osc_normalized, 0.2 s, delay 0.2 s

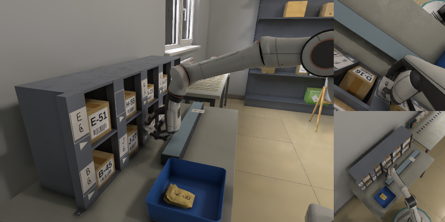R 802 -80 94, 83 13 -54, -52 -14 -84, 32, tips 22 43 175, 33 101 178, 8 92 177, -14 57 91, -31 56 82. Base. Camera 326 580 485, 48 -80 -36, -85 -52 1

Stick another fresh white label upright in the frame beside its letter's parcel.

[0.000, 0.000, 0.000, 0.000, 0.000, 0.000, 0.45, 0.003, 0.006, -0.003, 0.000, 0.000, 0.000, 0.000, 0.000, 0.000, 0.000, 0.000, 0.000, 0.000, 0.000, 0.000, 0.000, 0.000, 0.000]
